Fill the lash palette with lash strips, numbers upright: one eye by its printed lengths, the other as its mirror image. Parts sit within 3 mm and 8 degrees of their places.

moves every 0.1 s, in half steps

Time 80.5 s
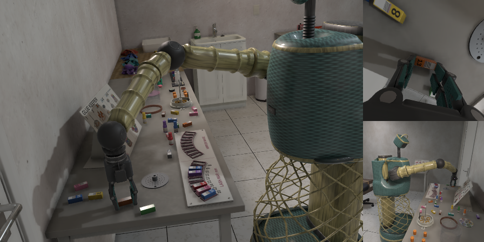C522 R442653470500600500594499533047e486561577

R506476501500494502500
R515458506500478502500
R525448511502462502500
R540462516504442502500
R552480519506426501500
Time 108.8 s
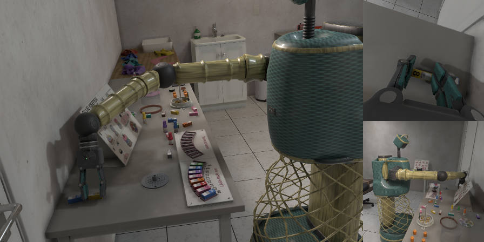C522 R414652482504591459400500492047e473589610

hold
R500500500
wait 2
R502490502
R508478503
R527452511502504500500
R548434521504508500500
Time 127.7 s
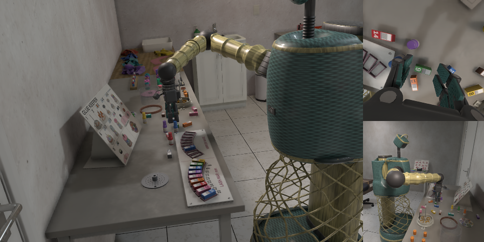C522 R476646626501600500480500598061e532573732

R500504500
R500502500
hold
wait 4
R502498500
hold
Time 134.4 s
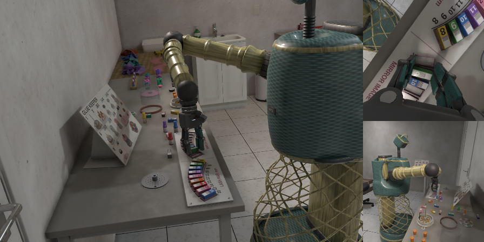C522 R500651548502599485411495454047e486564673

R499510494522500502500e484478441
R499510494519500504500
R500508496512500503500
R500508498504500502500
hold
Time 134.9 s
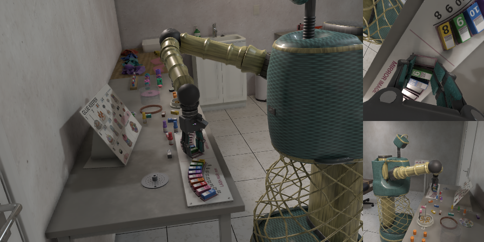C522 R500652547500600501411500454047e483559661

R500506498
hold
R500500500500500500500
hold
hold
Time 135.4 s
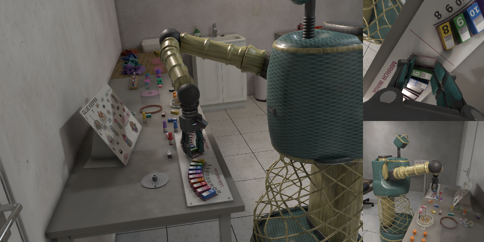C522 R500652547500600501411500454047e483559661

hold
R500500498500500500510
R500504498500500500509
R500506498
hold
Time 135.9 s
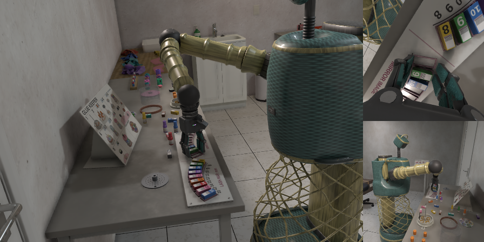C522 R500652546500600501411500454056e483559661

hold
hold
R500496500
R500490502
R499478508500502500505
R497456525502506498500
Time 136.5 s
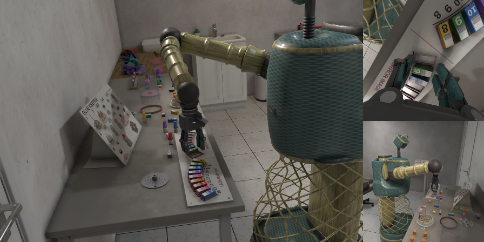C522 R500649548500600501411501455060e484558662

R493436547504512498500
R488432576506520495500
R485446600508526495500e549488599
R482470615510530495500e553500605
R480488619512530495500e553512601
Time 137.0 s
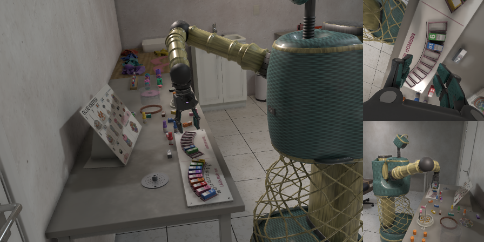C522 R495635572505600506403506476061e495553685

R480496619513530495500
R480502619513530495500
R480502619513532495500
R481500621514532497500
R480500619514530499500e565530578
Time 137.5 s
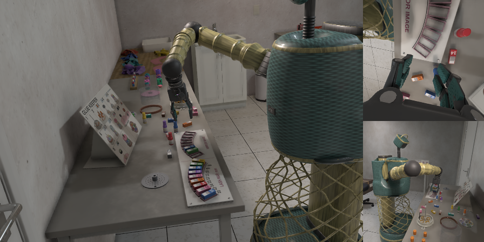C522 R490635605512598514401511506061e512558711

R480502617516530498500e562536572
R480502619516530498500
R481502621516530498500
R480502619516530498500
R480502619518530500500
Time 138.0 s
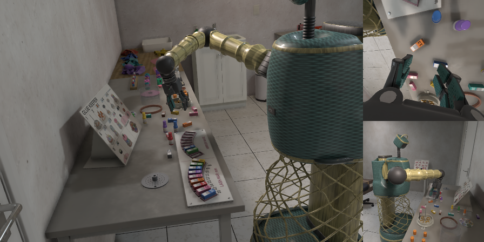C522 R484635638518596522407510535061e531568729

R478500619518530500500
R480500619518528500500
R480504615518528502500
R483514604516526502500
R487530582514520501500
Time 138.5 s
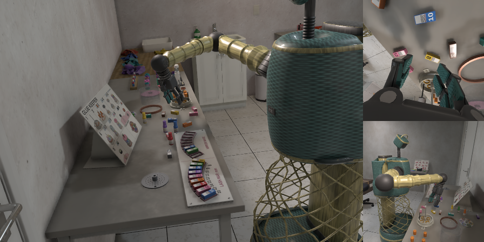C522 R479637668524593529419503559061e546578740

R490540555512512501500
R495534529508506501500
R499520508
R500510502
R500506500
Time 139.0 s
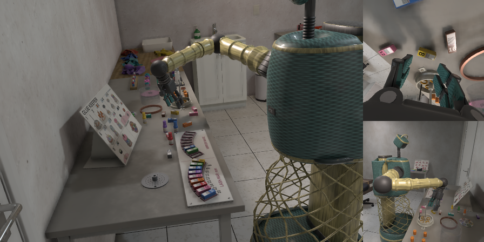C522 R478643674525591532422500562061e548581742

hold
hold
hold
R500506498
R500514498500502500500
R502526500
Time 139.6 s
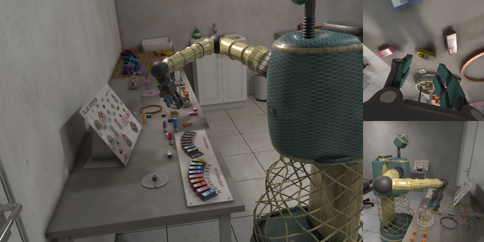C522 R478645674526591532422500563061e548582742

R502534500
R502526498
R502514498e498512500
Re500508500
hold
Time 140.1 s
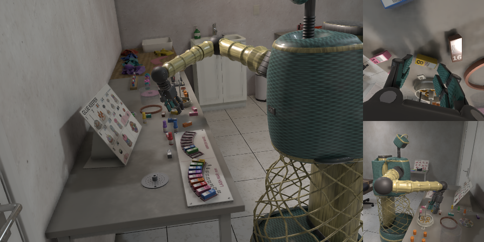C522 R478651674526591532422500563061e548583742

hold
hold
R500498500500500500482
hold
R500500498
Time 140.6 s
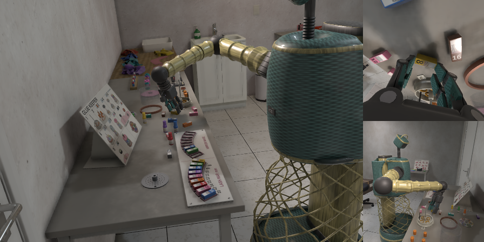C522 R478651674526591532422500563047e548583742

hold
hold
hold
R500492500
R502480498
R502454486498496500500
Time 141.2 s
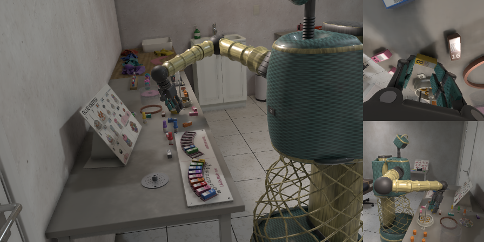C522 R478649674526591531422500563047e548583742

R505432467496492500500
R510424439494484501500
R515428412492476501500
R519452391490472501500e452454469
R522476381488468501500e444458462
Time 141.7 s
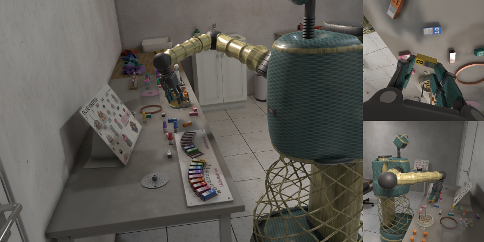C522 R481632655519594530412503548047e541574737

R523494377488466501500e437456452
R521500375488466501500e434454447
R521500373488466503500e431454439
R523500375488466503500e431458433
R523500375488464503500e430458425
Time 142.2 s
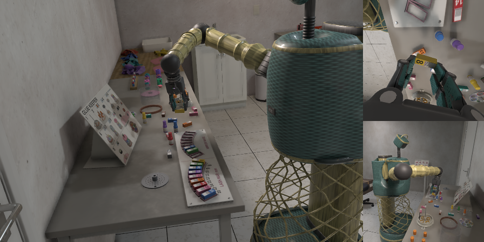C522 R487631622508596526401503517047e522561721

R521500377490464503500e431458421
R521500377492466503500e430462411
R521500375492466505500e432464405
R521502373492464505500e433468397
R521500373494464505500e436470390
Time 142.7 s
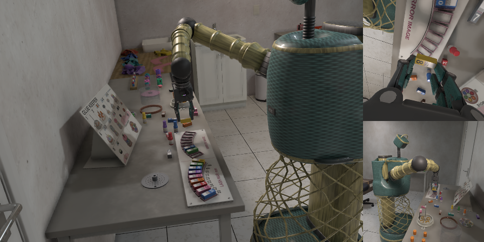C522 R493631588496598520401500483047e503550694

R521500375494464505500e442474386
R521506377495464507500e447478383
R520520381497464506500e451488381
R518536387497468506500e453502380
R515554410496474504500e459520400
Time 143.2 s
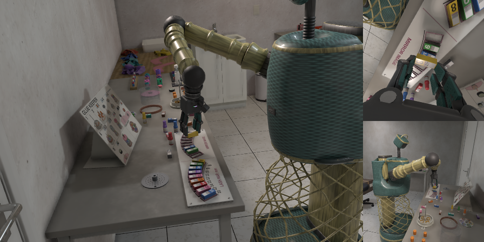C522 R499635555485598515412494452047e488545661

R511564436498482504500
R506552465498490502500
R501528486
R500512496498498500500
R500506498
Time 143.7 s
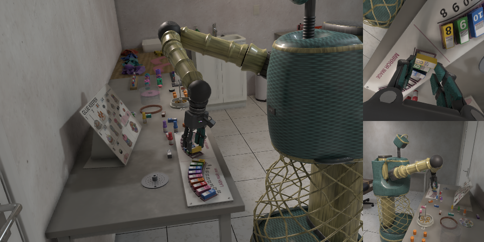C522 R500646546482598513417492444047e483549650

R502504498
hold
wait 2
R500500500
hold
R500500502
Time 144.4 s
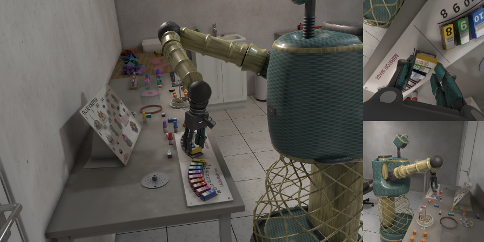C522 R500646546482598513417492444047e483549650

hold
R500500502
hold
hold
hold
R500504498
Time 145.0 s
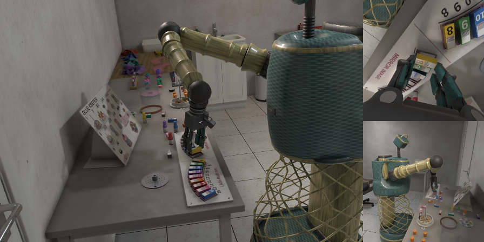C522 R500646547482598513417492444047e483549650

R500508498
R500510498
R500508500
R500506502
R500504502
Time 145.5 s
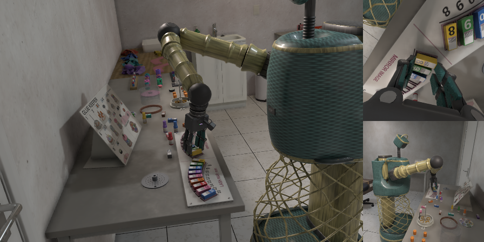C522 R500649547482598513417492444047e483551649

R500502504
R500500504
R500500504500500502500
R500502504
R500504502506500501500
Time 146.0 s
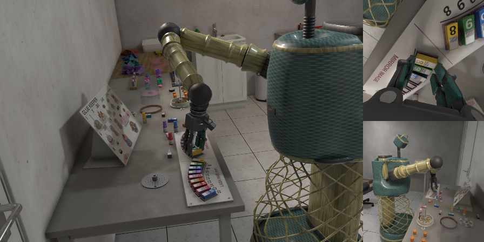C522 R501649547482597513417492445047e483551650

R500504498514500502500
R500504496521500506500
R501506494523500508500
R501504494523500506500
R499504494519500504500e496496446
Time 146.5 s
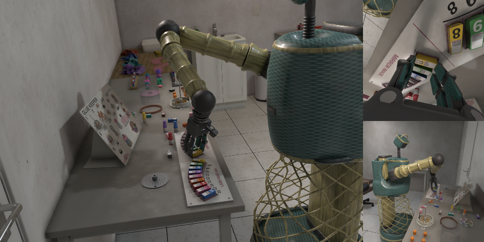C522 R501650545478592531417499444047e482546635

R500502496510500503500
hold
R500502500
hold
R500500500
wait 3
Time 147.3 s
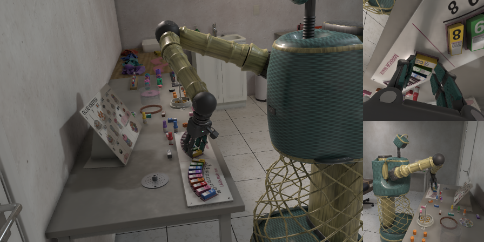C522 R501650545477591534417500444047e482546631

R500500498500500500510
R500500500500500500509
R500502500
R500502500
hold
